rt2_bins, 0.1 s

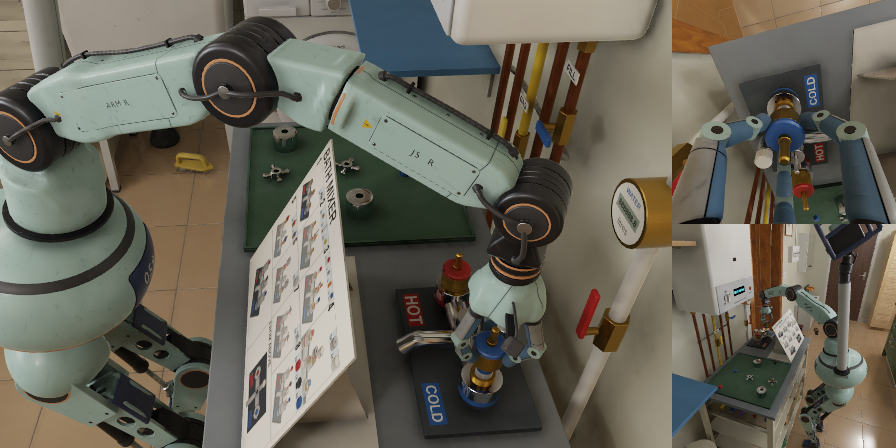R 587 -299 143, -2 0 -100, -75 67 1, 39, tips 0 -26 146, 24 14 146, -25 15 146. Base. Camera 349 -807 827, 4 75 -66, 100 -6 0

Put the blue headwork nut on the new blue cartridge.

0 128 128 128 128 128 128 212 128 128 128 128 128 128 128 128 128 128 128 128
